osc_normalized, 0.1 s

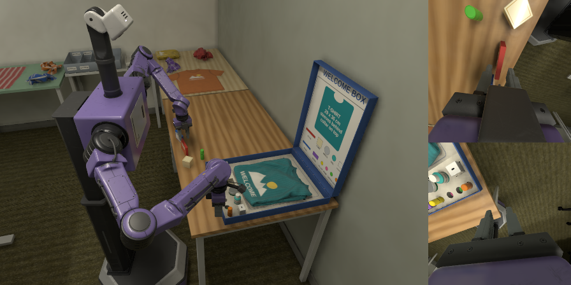R 441 -227 181, 1 0 -100, 2 -100 0, 30. L 253 361 116, 0 0 -100, -93 -38 0, 33. Base. Camera 428 -966 1056, 0 80 -59, 100 0 0

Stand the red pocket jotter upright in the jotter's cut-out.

[-0.008, -0.090, 0.018, 0.003, 0.005, -0.028, 0.37, -0.006, 0.002, -0.057, 0.000, 0.000, 0.000, 0.29, 0.000, 0.000, 0.000]
